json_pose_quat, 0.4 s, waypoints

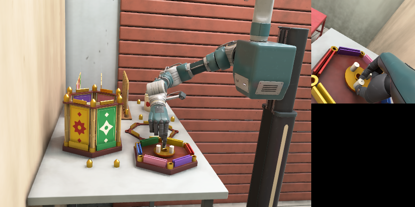R 437 135 51, -6 24 -97, 11 97 23, 4, tips 15 33 124, 16 58 125, 7 45 63, -10 42 56, -22 42 51. Base. Camera 666 1198 514, -17 -95 -28, -99 15 7
{"arm": {"position": [0.437, 0.135, 0.051], "rotation": [0.038, -0.052, -0.991, -0.118], "gripper": 0.004, "thumb": [0.015, 0.033, 0.124], "index": [0.016, 0.058, 0.125], "middle": [0.007, 0.045, 0.063], "ring": [-0.010, 0.042, 0.056], "little": [-0.022, 0.042, 0.051]}, "base": [0.000, 0.000, 0.000]}

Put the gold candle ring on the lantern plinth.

{"arm": {"position": [0.436, 0.134, 0.043], "rotation": [0.038, -0.052, -0.991, -0.119], "gripper": 0.000, "thumb": [0.017, 0.049, 0.118], "index": [0.019, 0.041, 0.119]}}
